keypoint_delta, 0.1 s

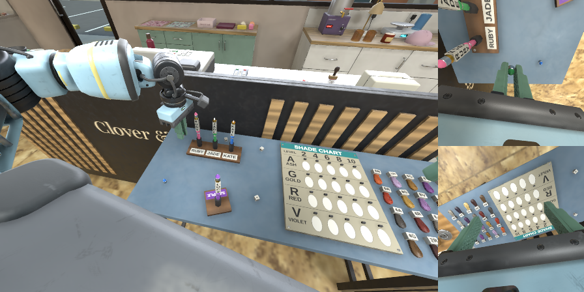R 383 206 115, 1 100 0, -92 0 38, 110. L -124 372 401, 0 100 0, -41 0 -91, 12. Base. Head 22 47. Camera 1386, 0 73 68, 100 0 0

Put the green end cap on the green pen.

R500500500 L539478527506500503494500497 B500500500
